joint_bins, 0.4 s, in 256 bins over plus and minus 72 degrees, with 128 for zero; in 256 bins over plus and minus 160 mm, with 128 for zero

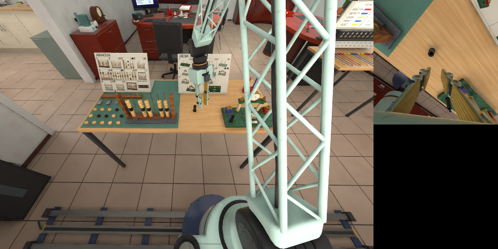R joints -12 37 106 -9 49 -20, 705 104 862, -17 -15 -97, 63 -78 1, 38. Torso joints 24. Base. Camera 56 211 1447, 62 1 -79, 1 -100 0

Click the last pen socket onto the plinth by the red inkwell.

126 125 133 139 110 133 55 128 128 128 128
